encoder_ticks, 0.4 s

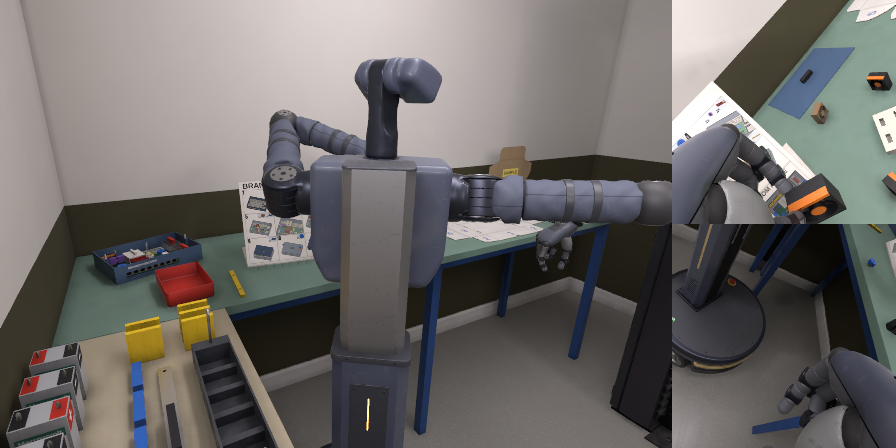R joints 74 105 -84 102 121 -86 -106, 286 -508 90, 3 -12 -99, -15 98 -12, 18, tips 15 24 124, 15 70 125, 7 44 73, -10 40 66, -21 39 60. L joints 115 17 -98 131 70 -99 123, 407 20 212, 14 2 -99, -97 -18 -14, 6, tips 15 -33 124, 16 -64 125, 7 -45 63, -10 -43 55, -22 -42 51. Torso joints 694. Base. Camera -823 -13 547, 94 12 -31, 13 -99 1
2886,3240,1088,3208,3428,1070,846,18,15,24,124,15,70,125,7,44,73,-10,40,66,-21,39,60,3358,2238,935,3544,2846,922,3451,6,15,-33,124,16,-64,125,7,-45,63,-10,-43,55,-22,-42,51,694,0,0,2048

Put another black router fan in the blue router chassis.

2886,3239,1089,3210,3427,1070,850,18,16,24,124,15,69,125,7,44,73,-10,40,66,-22,39,59,3500,2328,1024,3468,3016,923,3289,0,16,-42,122,17,-56,123,6,-45,64,-10,-44,55,-22,-42,50,694,0,0,2048
